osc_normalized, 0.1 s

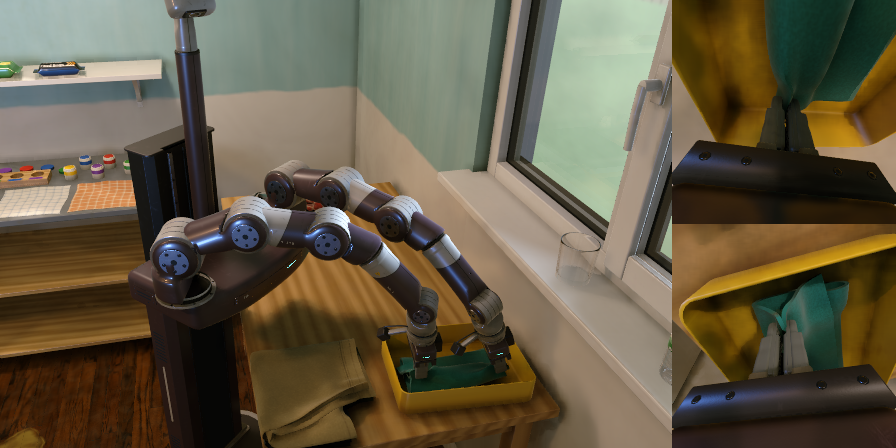R 495 123 61, -2 17 -99, -64 76 14, 8. L 645 255 57, 18 33 -93, -66 74 14, 7. Base. Camera 916 -908 1074, -47 73 -49, 84 55 1

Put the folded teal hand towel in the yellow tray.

[0.013, -0.013, -0.031, 0.000, 0.000, 0.000, 0.91, 0.010, -0.014, -0.031, 0.000, 0.000, 0.000, 0.89, 0.000, 0.000, 0.000]
